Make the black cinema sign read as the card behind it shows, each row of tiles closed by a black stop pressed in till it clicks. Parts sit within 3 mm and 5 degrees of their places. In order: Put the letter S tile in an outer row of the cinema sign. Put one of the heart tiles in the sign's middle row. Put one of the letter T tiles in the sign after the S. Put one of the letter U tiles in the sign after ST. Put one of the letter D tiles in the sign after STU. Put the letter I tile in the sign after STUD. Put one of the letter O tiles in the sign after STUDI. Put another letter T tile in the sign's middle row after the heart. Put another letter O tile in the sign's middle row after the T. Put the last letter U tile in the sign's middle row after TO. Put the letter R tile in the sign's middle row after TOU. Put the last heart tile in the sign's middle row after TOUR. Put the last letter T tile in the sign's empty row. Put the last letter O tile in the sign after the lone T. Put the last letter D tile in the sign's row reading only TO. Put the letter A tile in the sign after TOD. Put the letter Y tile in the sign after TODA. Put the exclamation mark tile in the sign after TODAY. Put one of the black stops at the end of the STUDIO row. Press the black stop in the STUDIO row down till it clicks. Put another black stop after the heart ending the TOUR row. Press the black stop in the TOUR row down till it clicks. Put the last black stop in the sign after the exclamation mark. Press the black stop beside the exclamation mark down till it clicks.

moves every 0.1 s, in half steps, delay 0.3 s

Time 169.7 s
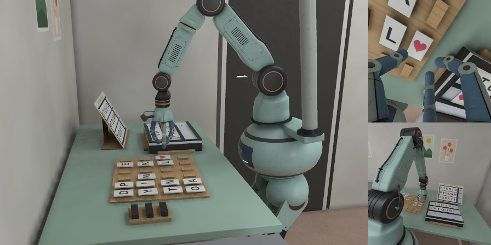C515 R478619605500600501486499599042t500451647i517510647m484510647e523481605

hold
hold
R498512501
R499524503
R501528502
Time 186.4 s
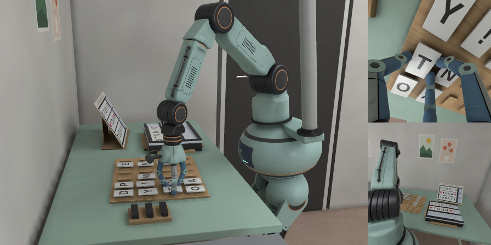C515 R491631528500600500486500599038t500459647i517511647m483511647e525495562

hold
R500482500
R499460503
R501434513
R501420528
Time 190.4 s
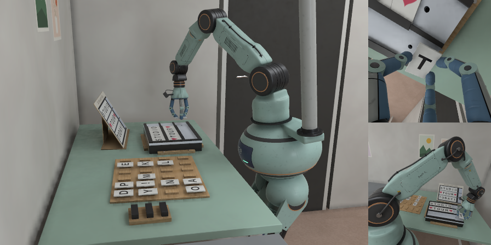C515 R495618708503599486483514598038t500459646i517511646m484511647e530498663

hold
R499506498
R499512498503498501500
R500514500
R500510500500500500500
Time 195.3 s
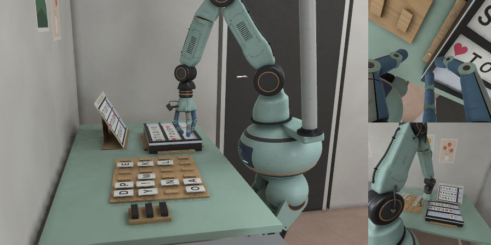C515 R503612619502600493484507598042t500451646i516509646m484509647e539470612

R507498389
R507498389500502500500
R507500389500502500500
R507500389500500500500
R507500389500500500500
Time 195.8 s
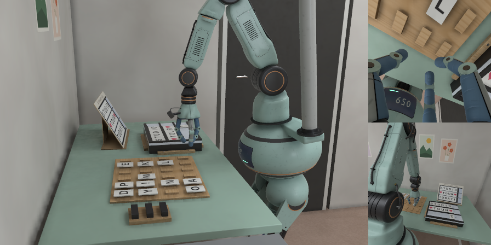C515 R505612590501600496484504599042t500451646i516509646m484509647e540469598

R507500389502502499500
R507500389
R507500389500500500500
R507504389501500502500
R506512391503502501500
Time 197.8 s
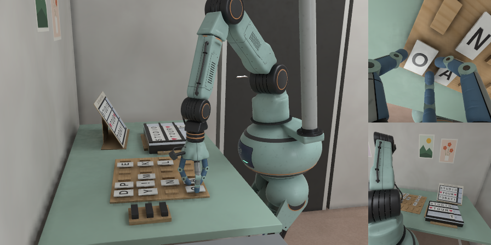C515 R509630530499600500486500599042t500451646i516509646m484509647e533489561

hold
Rt500506500
hold
Rt500505500
Rt500505500
hold
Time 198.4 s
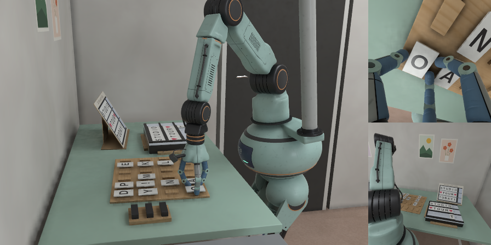C515 R509631530499600500486500599040t500454646i516509646m484509647e533489561

Rt500505500
Rt500505500
Rt500505500i500498501
Rt500506500i500497501
Rt500507499i500496500
Rt500508499i500495499
hold
R500498500
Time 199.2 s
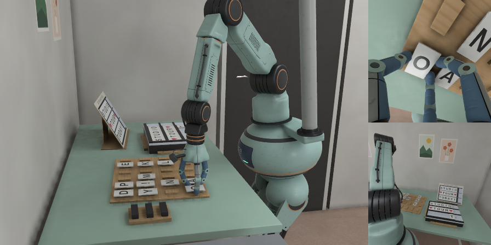C515 R509631530499600500486500599038t500458647i517511648m484511647e533489561

R500482500
R499462503
R499436513
R499420527
R496432557
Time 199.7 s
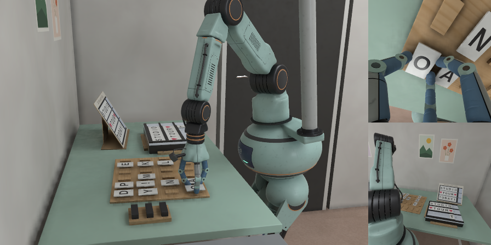C515 R509628530499600500486500599038t500459647i517511648m484512647e535486563

R492454586499500498500
R491478604
R491494608499498498500
R491500608499498498500
R490500609497500499500
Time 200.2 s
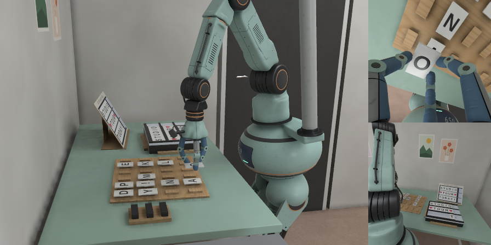C515 R508612545499600499486501599038t500459647i517511648m484512647e541474579

R491500611
R491502611500500500500
R491502608500498500500
R491502608
R491500611500500500500
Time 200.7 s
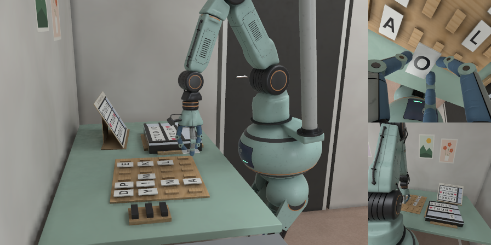C515 R506612574500600496486504599038t500459647i517511648m484512647e540470594

R491500611499500498500
R491500608
R490502609500498500500
R491502611
R491502611
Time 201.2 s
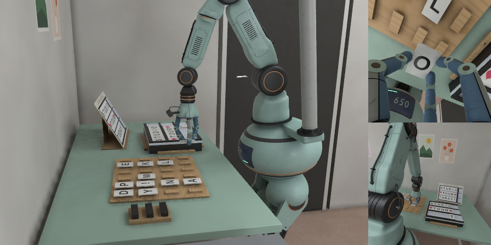C515 R504612601501600493485507599038t500459647i517511648m484512647e539469605

R490500609501500497500
R488500610499500498500
R489502612
R490500609500498500500
R490500609
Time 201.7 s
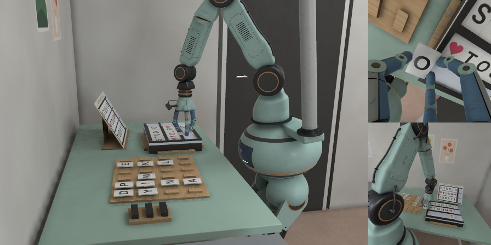C515 R501612633501600491485509598038t500459647i517511648m484512647e536472622

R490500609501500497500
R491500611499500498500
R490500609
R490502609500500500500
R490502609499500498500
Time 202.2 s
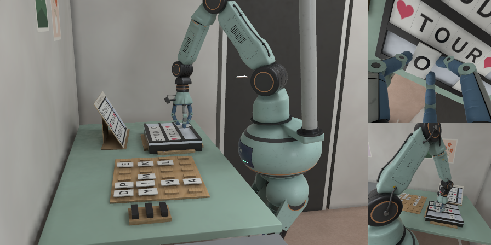C515 R498612663502599489484511598038t500459647i517511648m484512647e534478638

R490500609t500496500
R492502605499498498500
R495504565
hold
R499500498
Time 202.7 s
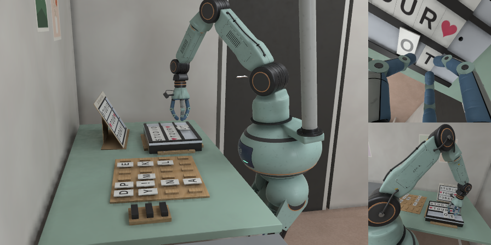C515 R496612690503599487484513598032t500465646i517506647m483509647e532486651

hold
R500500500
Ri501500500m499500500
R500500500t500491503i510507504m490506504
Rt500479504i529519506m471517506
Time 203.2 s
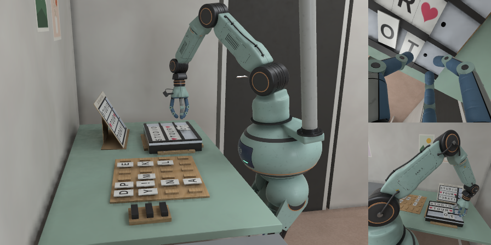C515 R495613698503599487483513598035t500461646i517506647m484509647e532490656

Rt500467502i544529502m455526502
Rt500469498i543528496m456525496
hold
Rt500488497i514509495
hold
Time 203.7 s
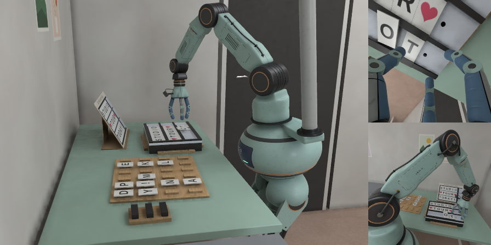C515 R495613698503599487483513598106t500433650i550528653m449529653e532490656

Rt500497499i502501499
R500500496t500510500i494496500m507497499
R502496482t500513500i490494500m510495499
R505494471500504500500t500512499i491495499m509495499
R504496473500516500500t500508499i491495499m509495499
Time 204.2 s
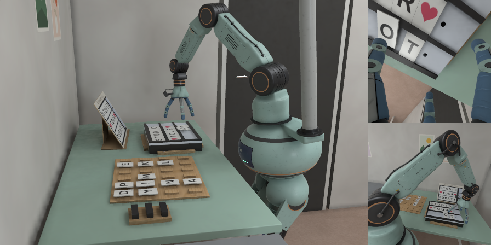C515 R495613698503599487483513598142t500417647i570541647m430540647e532489655

R504498483500528500500t500506500i491495500m510494500
R502500489500534500500t500505500i490494500m510494500
R501500487500536500500t500505500i489494500m510494500
R503500486500536500500t500507500i490494500m510494500
R503500486500536500500t500508500i490494500m510494500
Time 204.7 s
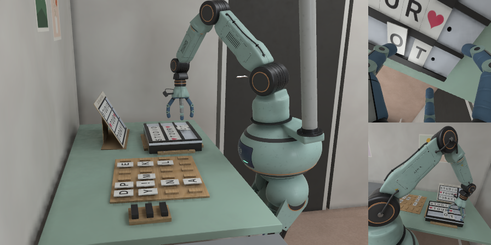C515 R496612692501599487498513599111t500434647i555532647m446531647e533486652

R502500484498536501500t500509500i490494497m510494497
R504500483498536501500t500509500i490494494m510494493
R504498483500536500500t500509500i490494490m510494490
R502500482500536500500t500508500i495497494m505497494
R502500482500536500500t500512493i496498494m504498494
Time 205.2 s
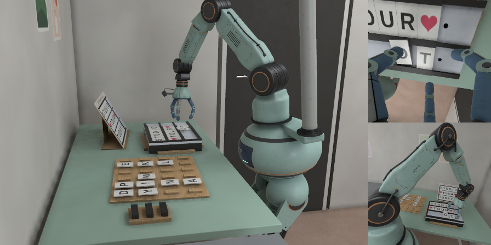C515 R497612689497599487528513595083t500444647i541523646m460523646e534484650

R502500482500536500500t500512490m502499497
R502500482500536500500t500509493i499499500m501500500
R504500483500534500500t500503501i495497498m504498498
R504500483500536500500t500498502i500500499m500500499
R502500484500536500500t500501496m499500499
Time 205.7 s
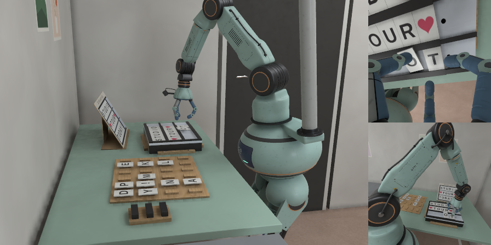C515 R497612684493599489561513578054t500463639i530517635m471517635e536481646

R502500484500536500500t500502497i499500499m501499499
R502502484500536500500t500500498i501501500m499500500
R501502487500536500500t500501498m499501501
R503500486500534500500
R502500484500532500500
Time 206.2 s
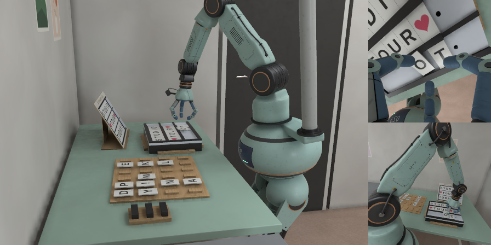C515 R498612679490599493584513553050t500465637i528516634m472516634e537478643

R503504479500526500500
R503512475502514499500
R504514473500504500500
R503508486
R501502497500500500500
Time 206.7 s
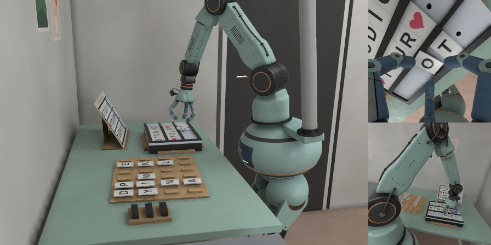C515 R499613675488599496595512528052t500466635i529517634m471517635e537477640

hold
hold
R498514497500498500500
R495528496500496500500
R493534497
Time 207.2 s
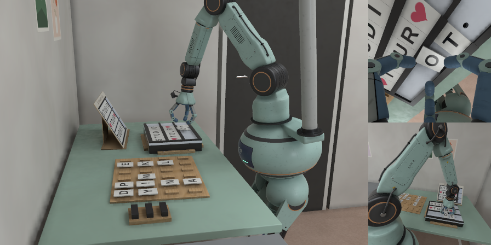C515 R499614672488599496596512527052t500466635i529517634m471517635e537477640

R494530499
R499518498
R500506500
hold
hold
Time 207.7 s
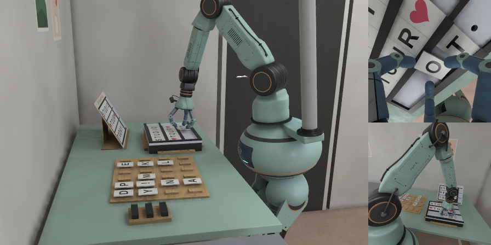C515 R498621672489599496595512529052t500466635i529517634m471517635e533481642

hold
R500504500
R500506500
R499508498
R499508498
hold
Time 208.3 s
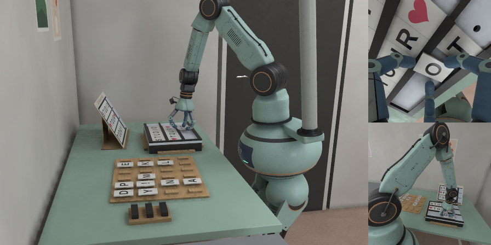C515 R498622672489599496595512528052t500466635i529517634m471517635e532482643

hold
Ri500500501
hold
Rt500506497i494497498m505497497
Rt500501499i499499499m501499499
Rt500502499i496498498m504498499
Rt500501499i495497499m503498499
Rt500508499m507496499
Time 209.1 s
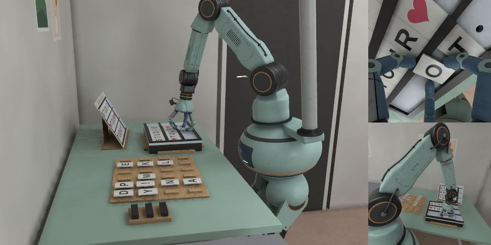C515 R498623671488599496595512528046t500469633i527516634m473516634e531483643

Rt500498501i499499499m502499499
Rt500499500i496498497m505498497
Rt500499499i494497496m506497496
Rt500501499i494498497
Ri495499498
hold
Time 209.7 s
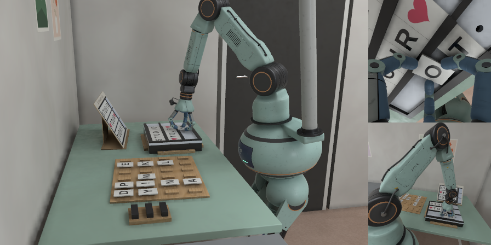C515 R498623671488599496595512528042t500470633i525513633m475513633e531483643

hold
R499486506
R499472510
R497478525500502500500
R496490541500504500500m505499498
R492498550500504500500
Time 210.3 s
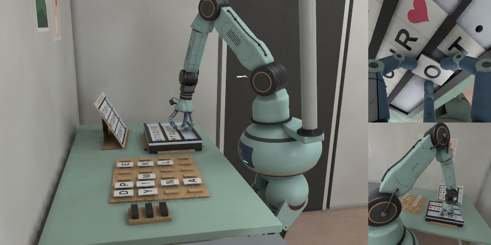C515 R498621672488599496595512528042t500470633i525513632m475513632e533481642

R493500552500504500500
R493502552500504500500
R495502551500506500500
R494502549502506499500
R495500551
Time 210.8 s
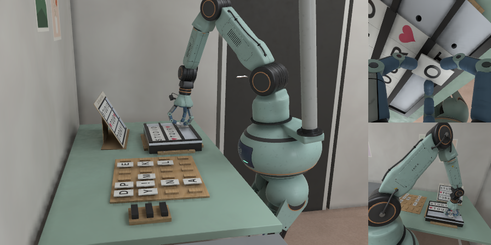C515 R496619684488599496596512525042t500470633i525513632m475513632e533484649

R495502551500504500500
R494502549501506502500
R493508540
R495510532502502499500
R498508518
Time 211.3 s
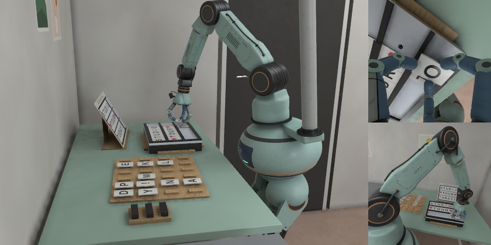C515 R495619696488599497597512521042t500470633i525513632m475513632e533488654

hold
hold
hold
R501504497498502504500
R501508497497506507500
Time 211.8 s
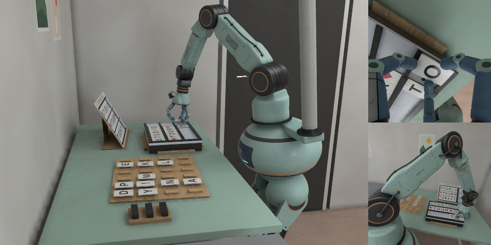C515 R494621703489599498597512519042t500470633i525513632m475513632e532491658

R501510497
R500510500
R500506500498500501500
hold
hold
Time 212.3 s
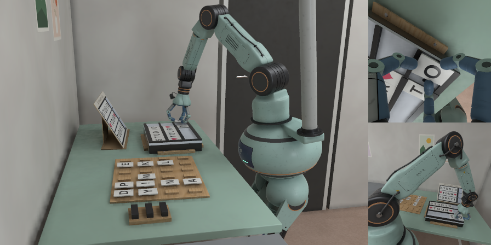C515 R494622703486599497598515517042t500470633i525513632m475513632e533491659

hold
R500500500502498499500
R501500502
R501502502501500497500
R500504500501500494500
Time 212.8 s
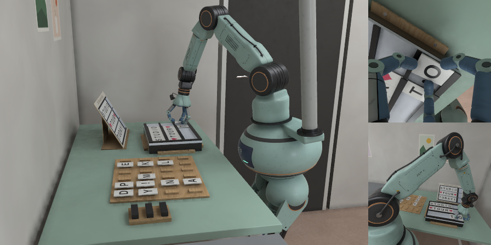C515 R494623703486599497597515517042t500470633i525513632m475513632e533492659

R499506498
R499504498501500497500
R500502500i495498498
hold
Rm506500498
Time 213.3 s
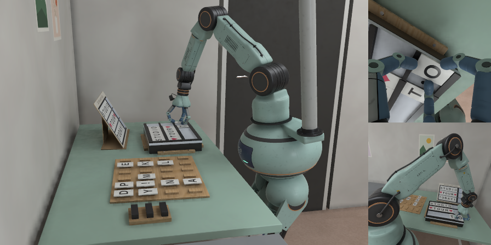C515 R494624703488599497598512518042t500470633i525513632m475513632e532493659

hold
Rt500501500i496499499m504500499
Ri498500500m501500500
Rt500499500i501501500m499500500
Rt500496500i503502500m497501500
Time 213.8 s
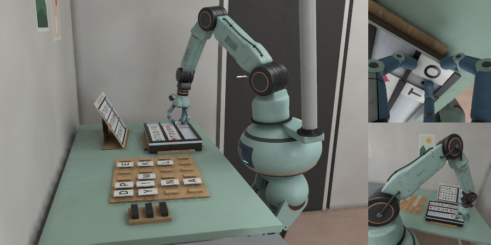C515 R494624703489599497598511517042t500470633i526512632m475513632e531493659

Rt500494503i505503502m495502502
Rt500494505i505504505m494504505
Rt500496504m495504505
Ri501502503m496505505
Rt500498501i500501501m496505504
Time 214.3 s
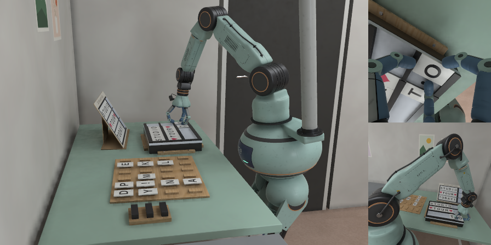C515 R494624703489599497598512517049t500466634i529515634m472514633e531493659

Rt500499500m495506504
Rt500500498
Rm494507505
Rt500501500
Rt500500502m493508505
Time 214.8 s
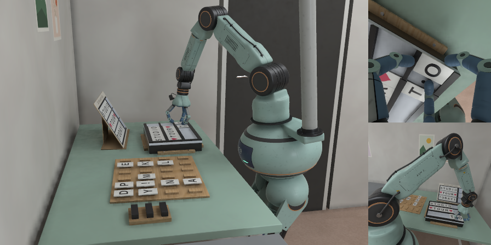C515 R494623703489599497598511517053t500465635i531518638m471516636e532493659

hold
R502506499t500499502m492509505
R502494499
R502480499m491509504
R500472500
R500468500m501498498
R500478500m505495497
Rm505494497
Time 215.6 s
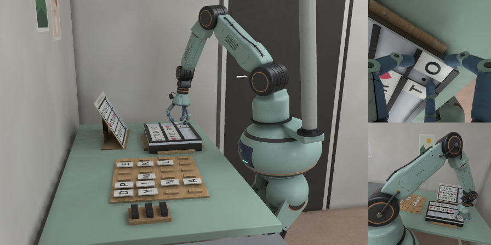C515 R494621703489599497598511517060t500464638i531518638m465523641e532491658

hold
hold
Rt500490508i492496504m508495504
Rt500491508
Ri492496503m508496503
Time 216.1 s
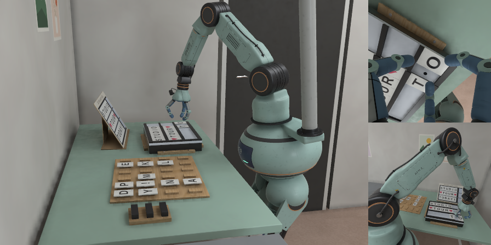C515 R494617703489599497598511517057t500464638i531518638m468519638e534489656

Ri492495503m508495503
Ri492495502m508495502
Rt500498500i492495502m508495502
Rt500497501i496498503m506497503
Rt500497501m502499503
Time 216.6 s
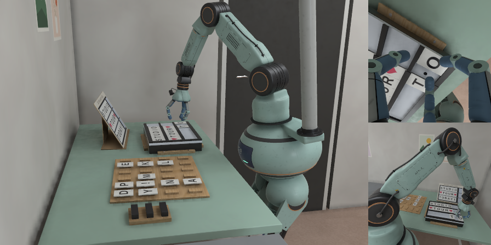C515 R494617703489599497598511517050t500455646i523513642m476513642e534489656

hold
hold
R500500500500494500500
R501500502500488500500
R502500503500480500500
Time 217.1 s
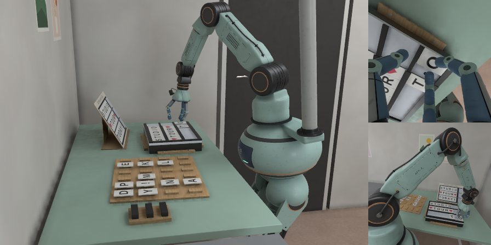C515 R494617703489599497598511517042t500451647i517510646m483509647e534489656

R500500504500472500500
R500500504500466500500
R500498504500464500500
R500498504500464500500
R500498504500466500500
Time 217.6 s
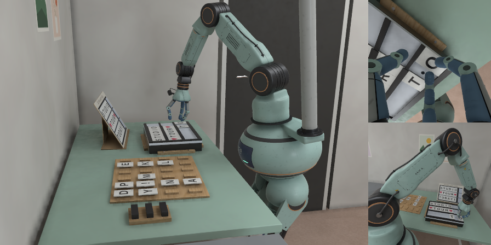C515 R494617703489599495593511535042t500451647i517509646m483509647e534489657

R502498506498464501500
R502500506498464501500
R500500504500466500500
R500500504500464500500
R500500504500464500500
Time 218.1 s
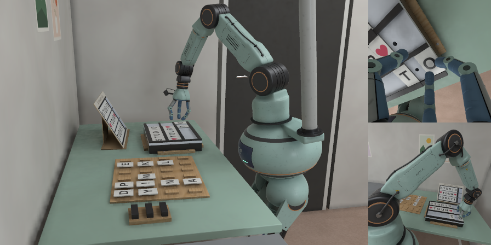C515 R495616705491599491576512564042t500451647i517509646m483509647e534491659

R500498504500466500500
R500498504500466500500
R500500504500464500500
R500500504500464500500
R500498504500466500500
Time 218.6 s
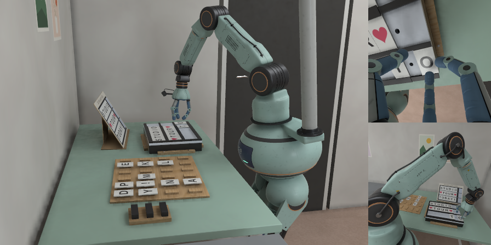C515 R495616706494599489554513583042t500451647i517509646m483509647e533492660

R500498504500466500500
R499500503500464500500
R499500503500464500500
R499500503500464500500
R499500503500466500500
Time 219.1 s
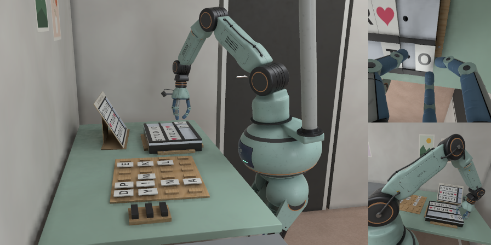C515 R495616707498599487523513596042t500451647i517509646m483509647e533494661

R499502503500468500500
R500508504500474500500
R502514503500482500500
R502518503500490500500
R501518502
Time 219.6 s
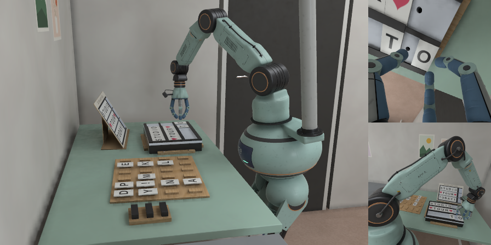C515 R495616707502599487491513599042t500451647i517509646m483509647e531495662

R500512500
hold
hold
hold
R497502499
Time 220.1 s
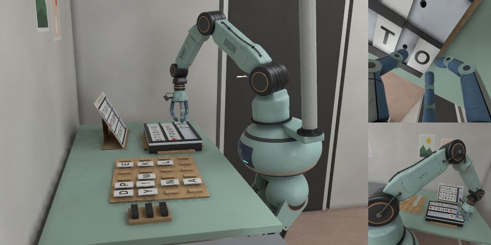C515 R495620708503599487482513598042t500451647i517509646m483509647e530498663

R494502499
R500502488
R504500473
R506500458
R508500447
R510500446
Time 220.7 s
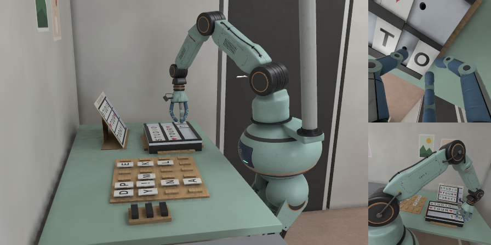C515 R495620707503599487482513598042t500451647i517510646m483509647e530498663

R511500450
R509500459
R505500471
R502500484
hold
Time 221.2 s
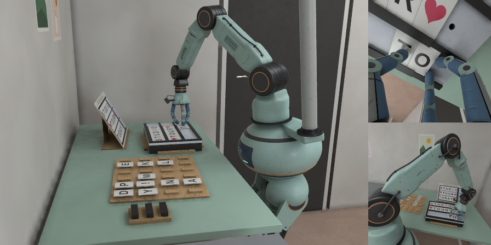C515 R497620694503599488482513598042t500451647i517510646m483509647e530492656

hold
hold
R499482498
R498464489
R490460459
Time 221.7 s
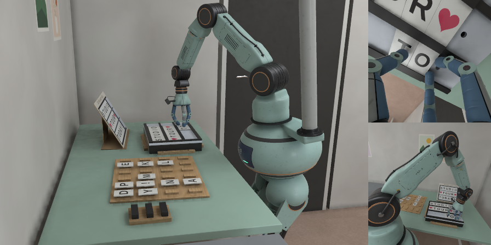C515 R498620690503599487482513598042t500451647i517510646m483509647e530490654

R480466425
R473480403
R472492394501500502500
R471498393503502501500
R471500393503502501500
